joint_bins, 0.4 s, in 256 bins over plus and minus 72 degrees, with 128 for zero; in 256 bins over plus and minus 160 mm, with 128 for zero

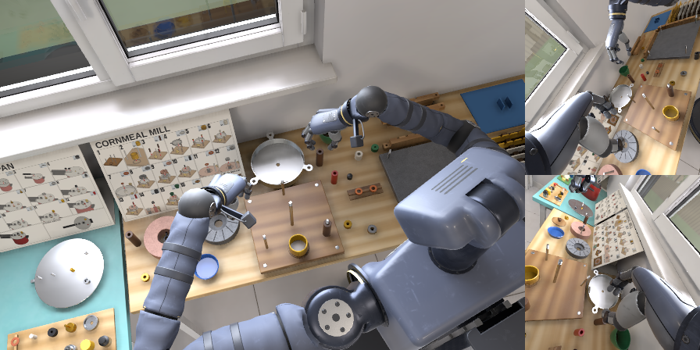R joints 50 24 -44 113 53 -88 13, 497 -24 265, 0 3 -100, 65 76 2, 34, tips 14 22 124, 24 71 125, 6 71 125, -10 41 66, -21 39 59. L joints 104 82 -94 126 102 -61 -7, 420 260 332, 0 0 -100, -64 77 0, 45, tips 15 -17 124, 24 -76 125, 6 -77 125, -10 -40 66, -21 -39 60. Torso joints 749. Base. Camera -47 341 1307, 46 -15 -88, -46 -88 -9

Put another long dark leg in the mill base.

125 131 128 121 129 135 118 95 129 127 128 128 129 128 128 129 128 128 128 128 128 128 128 127 130 129 121 127 126 128 104 128 125 128 128 130 128 128 130 128 128 128 128 128 128 127 128 128 128 128
